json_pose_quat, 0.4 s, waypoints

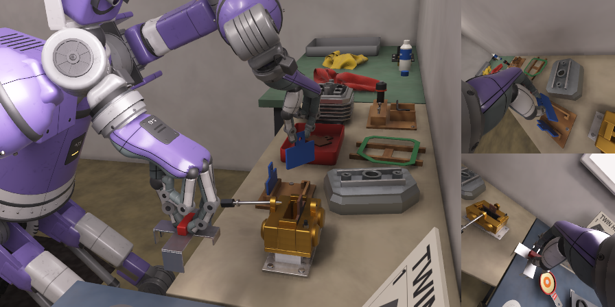R 453 -358 149, 0 0 -100, 100 -4 0, 7, tips 15 36 124, 23 58 125, 6 58 125, -10 43 56. L 545 -20 143, -7 5 -100, -58 -81 0, 8, tips 15 -30 124, 16 -64 125, 7 -44 64, -10 -41 57. Base. Camera 664 -815 431, -28 88 -37, 96 28 -7
{"right": {"position": [0.453, -0.358, 0.149], "rotation": [0.000, -0.722, -0.692, 0.000], "gripper": 0.007, "thumb": [0.015, 0.036, 0.124], "index": [0.023, 0.058, 0.125], "middle": [0.006, 0.058, 0.125], "ring": [-0.010, 0.043, 0.056]}, "left": {"position": [0.545, -0.020, 0.143], "rotation": [0.013, -0.951, 0.305, 0.040], "gripper": 0.008, "thumb": [0.015, -0.030, 0.124], "index": [0.016, -0.064, 0.125], "middle": [0.007, -0.044, 0.064], "ring": [-0.010, -0.041, 0.057]}, "base": [0.000, 0.000, 0.000]}

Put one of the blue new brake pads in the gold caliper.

{"right": {"position": [0.454, -0.358, 0.149], "gripper": 0.000, "thumb": [0.015, 0.049, 0.119], "index": [0.023, 0.053, 0.123], "middle": [0.006, 0.051, 0.122], "ring": [-0.010, 0.042, 0.056]}, "left": {"position": [0.546, -0.035, 0.164], "rotation": [0.019, -0.842, 0.537, 0.037], "gripper": 0.000, "thumb": [0.017, -0.047, 0.118], "index": [0.018, -0.047, 0.120], "middle": [0.007, -0.046, 0.062], "ring": [-0.010, -0.042, 0.056]}}
